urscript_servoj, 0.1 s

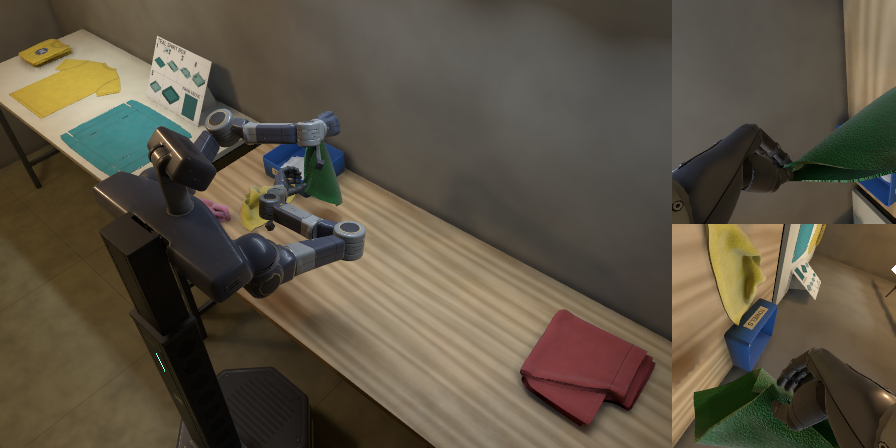R joints 6 75 -96 98 0 -64 8, 539 123 1018, 93 -15 -34, 16 99 0, 21, tips 15 29 124, 21 64 125, 4 65 126, -13 66 122, -28 67 109. L joints 4 108 -86 69 42 -100 9, 623 89 1207, 28 82 -50, -92 37 9, 0, tips 14 -42 125, 20 -52 126, 4 -52 125, -12 -47 122, -28 -49 109. Torso joints 573. Base. Camera -456 -1073 2305, 50 52 -69, 68 -73 -6
servoj([0.0976, 1.3058, -1.6742, 1.7019, -0.0055, -1.1094, 0.1463]) # right
rq_move(200) # right
set_thumb([0.015, 0.029, 0.124]) # right
set_index([0.021, 0.064, 0.125]) # right
set_middle([0.004, 0.065, 0.126]) # right
set_ring([-0.013, 0.066, 0.122]) # right
set_little([-0.028, 0.067, 0.109]) # right
servoj([0.0666, 1.8926, -1.4988, 1.2039, 0.7268, -1.7475, 0.1495]) # left
rq_move(255) # left
set_thumb([0.014, -0.042, 0.125]) # left
set_index([0.020, -0.052, 0.126]) # left
set_middle([0.004, -0.052, 0.125]) # left
set_ring([-0.012, -0.047, 0.122]) # left
set_little([-0.028, -0.049, 0.109]) # left
set_torso([0.573])
set_base([0.000, 0.000, 0.0000])

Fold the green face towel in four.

servoj([0.0987, 1.3063, -1.6739, 1.7043, -0.0049, -1.1099, 0.1459]) # right
rq_move(199) # right
set_thumb([0.015, 0.028, 0.125]) # right
set_index([0.021, 0.065, 0.125]) # right
set_little([-0.027, 0.068, 0.109]) # right
servoj([0.0661, 1.8928, -1.4990, 1.2031, 0.7268, -1.7478, 0.1491]) # left
rq_move(254) # left
set_thumb([0.019, -0.074, 0.109]) # left
set_index([0.019, -0.033, 0.117]) # left
set_middle([0.005, -0.042, 0.120]) # left
set_little([-0.027, -0.049, 0.109]) # left
set_base([0.000, 0.000, -0.0001])
